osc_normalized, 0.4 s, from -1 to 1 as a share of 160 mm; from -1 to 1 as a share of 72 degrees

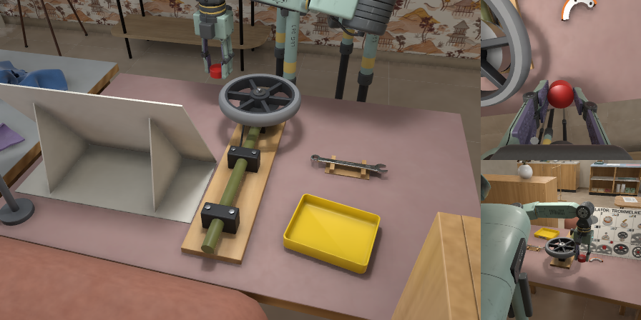R 427 -394 926, 0 1 -100, -46 -89 -1, 42. Base. Camera 1403 -389 1459, -75 4 -66, 7 100 -3

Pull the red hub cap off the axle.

[-0.116, -0.083, -0.469, 0.001, -0.003, -0.040, 0.45, 0.000, 0.000, 0.000]
